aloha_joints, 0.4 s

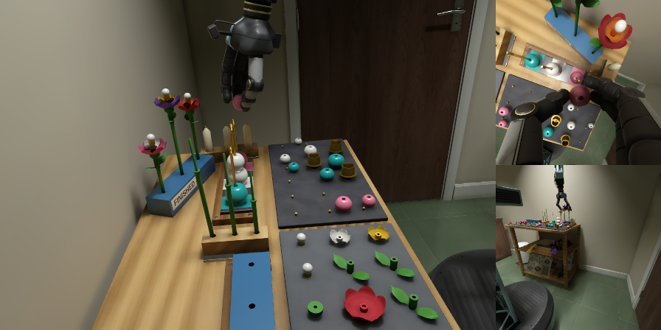R joints 29 44 49 105 128 -37 -74, 778 98 1000, 25 8 -96, 51 -86 6, 35, tips 0 -27 175, 30 18 175, 0 31 179, -30 95 177. Torso joints 554. Base. Camera 573 910 1252, 22 -86 -46, -97 -20 -10
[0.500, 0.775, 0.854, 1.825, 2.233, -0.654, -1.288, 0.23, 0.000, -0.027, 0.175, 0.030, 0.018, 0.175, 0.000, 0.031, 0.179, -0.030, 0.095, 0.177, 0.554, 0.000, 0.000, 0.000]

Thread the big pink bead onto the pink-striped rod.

[0.472, 0.804, 0.845, 1.785, 2.225, -0.668, -1.284, 0.13, 0.000, -0.016, 0.172, 0.030, 0.018, 0.175, 0.000, 0.015, 0.174, -0.030, 0.096, 0.176, 0.554, 0.000, 0.000, 0.000]
